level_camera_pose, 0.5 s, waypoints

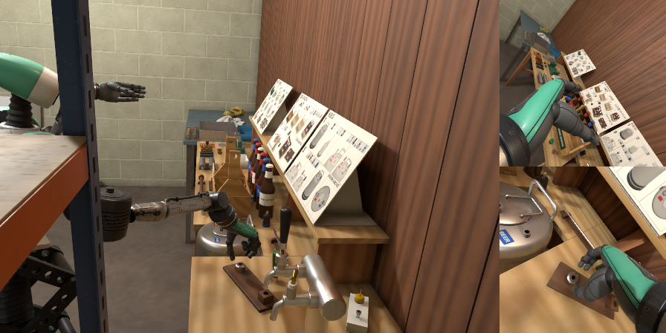R 11 626 1054, 0 100 -1, 87 1 49, 39, tips 15 20 124, 24 74 125, 6 74 125, -10 41 66, -22 39 60. L -406 217 1482, 99 8 -8, -7 -2 -100, 96, tips 15 12 123, 21 -106 124, 4 -106 125, -13 -107 122, -28 -104 102. Base. Camera 1494, 2 31 95, 100 -6 0
R503657513500600499587501549039t500500500i500500500m500500500r500500500l500500500 L399554621599508492493498400096t500500500i500500500m500500500r500500500l500500500 B500500500

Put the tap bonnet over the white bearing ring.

R503667514500600499587501549039
